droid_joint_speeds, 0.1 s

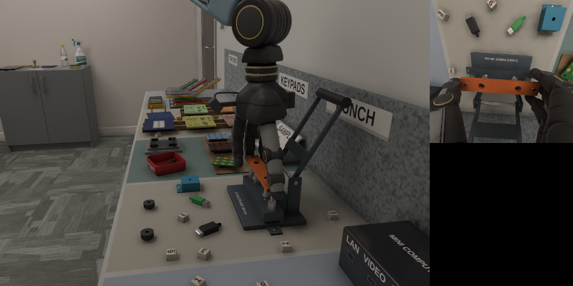R joints -30 61 -56 93 -122 -57 43, 792 -70 84, 3 -2 -100, -5 100 -2, 152, tips 0 -96 174, 30 67 179, 0 85 176, -30 67 179. Torso joints 515. Camera 630 -661 351, 11 94 -33, 99 -12 -1

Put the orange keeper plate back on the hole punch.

[0.01, 0.03, 0.02, -0.01, 0.02, 0.01, 0.00, 0.06, 0.000, 0.000, 0.000, 0.000, 0.000, 0.000, 0.000, 0.000, 0.000, 0.000, 0.000, 0.000, 0.000]
